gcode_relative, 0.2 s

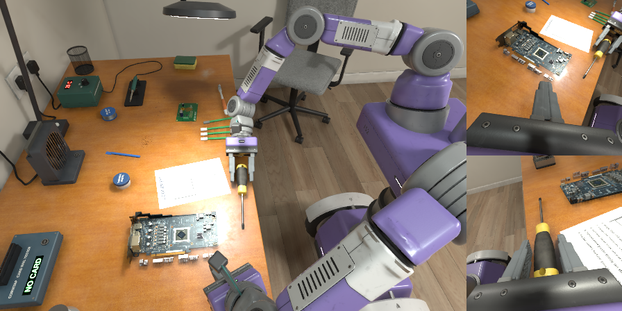R 523 -63 20, 8 86 -50, 100 -9 0, 46. L 613 246 112, 33 -69 -64, -91 -42 0, 0. Camera 605 496 720, -7 -68 -73, -100 10 0

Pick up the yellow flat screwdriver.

T1 G91 G1 X0.0 Y0.0 Z0.0 A0.0 B0.0 C0.0 S0.0
T2 G91 G1 X0.0 Y0.0 Z0.0 A0.0 B0.0 C0.0 S1.1
